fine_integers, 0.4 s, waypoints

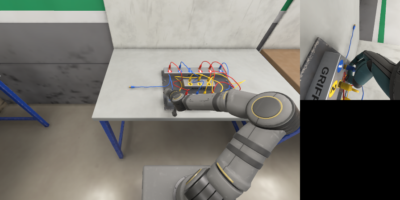R 564 27 58, 59 -45 -67, 64 77 5, 0, tips 11 31 88, 15 50 92, 6 38 52. Base. Head 0 50. Camera 16 159 652, 64 0 -77, 0 -100 0
56411,2673,5813,8190,21763,-2971,9,1057,3123,8830,1502,4951,9242,561,3834,5221,0,0,0,8,8731

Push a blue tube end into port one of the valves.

56446,2735,5798,8187,21747,-2974,0,1643,5024,7630,2002,2552,7544,562,3791,5292,-4,1,1,-1,8726
